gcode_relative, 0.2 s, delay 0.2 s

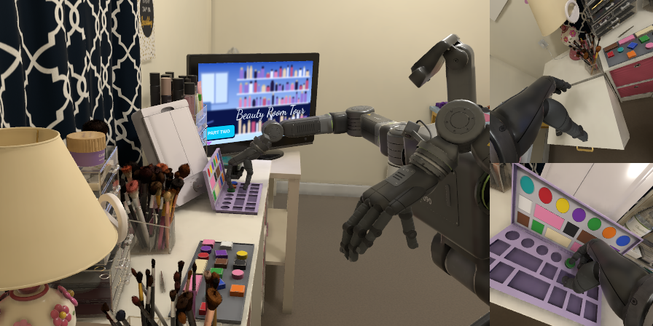R 464 -592 30, 9 19 -98, 94 -34 2, 18, tips 15 24 124, 15 69 125, 6 44 74, -10 40 66, -21 39 60. L 442 307 228, 0 0 -100, -100 0 0, 96, tips 15 12 123, 21 -106 124, 4 -106 125, -13 -107 122, -28 -104 102. Camera 837 957 568, -24 -93 -28, -97 24 3

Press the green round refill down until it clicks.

T1 G91 G1 X0.0 Y0.1 Z0.0 A0.0 B0.0 C0.0 S18.6
T1 M100 (index) -0.7 1.2 -0.7
T2 G91 G1 X-0.1 Y0.1 Z0.0
